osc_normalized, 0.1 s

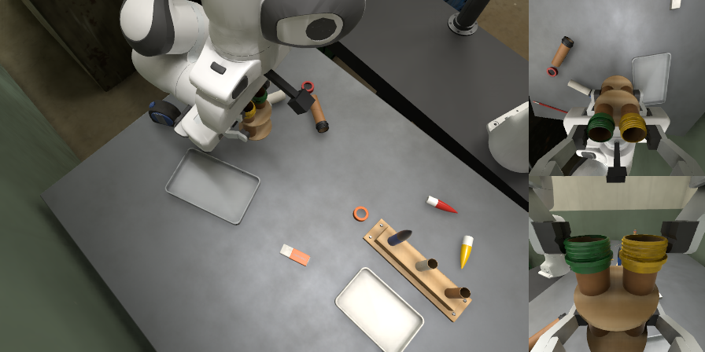R 621 -31 1021, -27 96 0, 96 27 0, 59. L 620 -30 1099, 1 0 -100, 96 27 1, 62. Camera 797 242 1591, -19 -29 -94, -77 64 -4

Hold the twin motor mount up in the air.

[0.000, 0.000, 0.000, 0.000, 0.000, 0.000, -0.34, 0.000, 0.000, 0.000, 0.000, 0.000, 0.000, -0.43]
